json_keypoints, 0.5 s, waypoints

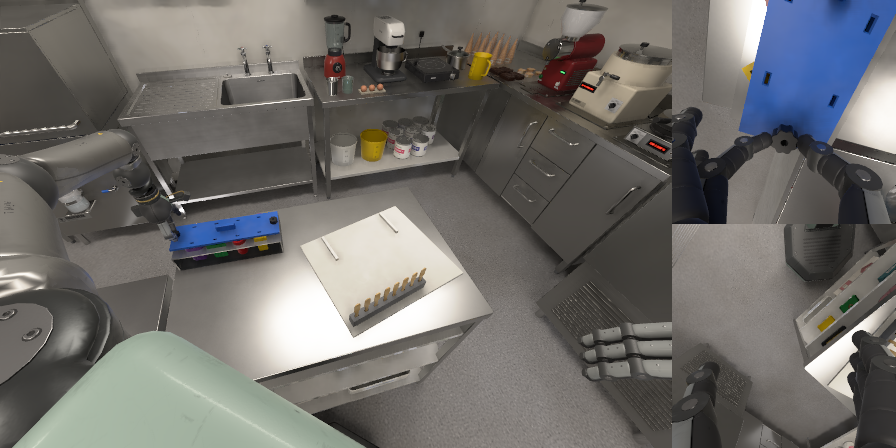R 377 -303 367, 0 0 -100, 0 100 0, 126, tips 0 -75 145, 23 74 147, 0 74 147, -23 74 147. L 405 738 114, 1 2 -100, -62 -79 -2, 24, tips 0 22 145, 23 -84 142, 0 -19 146, -23 -84 142. Base. Head 25 47. Camera 126 36 754, 61 29 -74, 43 -90 0
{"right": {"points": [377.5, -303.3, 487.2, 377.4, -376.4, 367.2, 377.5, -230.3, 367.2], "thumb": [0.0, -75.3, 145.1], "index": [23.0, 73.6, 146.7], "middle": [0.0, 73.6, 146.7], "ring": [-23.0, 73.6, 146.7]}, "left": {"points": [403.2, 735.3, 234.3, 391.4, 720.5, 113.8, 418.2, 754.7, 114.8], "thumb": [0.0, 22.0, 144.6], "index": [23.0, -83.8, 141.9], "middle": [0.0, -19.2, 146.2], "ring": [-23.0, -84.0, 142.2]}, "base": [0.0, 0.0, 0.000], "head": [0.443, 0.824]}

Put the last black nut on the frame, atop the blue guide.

{"right": {"points": [377.7, -303.2, 487.1, 377.6, -376.4, 367.1, 377.7, -230.3, 367.0]}, "left": {"points": [403.4, 735.2, 231.5, 396.1, 726.3, 111.2, 414.0, 748.4, 111.9], "thumb": [0.0, 17.6, 143.4], "index": [23.0, -83.8, 141.8], "middle": [0.0, -11.0, 144.1], "ring": [-23.0, -83.0, 142.2]}, "base": [0.1, -0.1, 0.000], "head": [0.441, 0.824]}
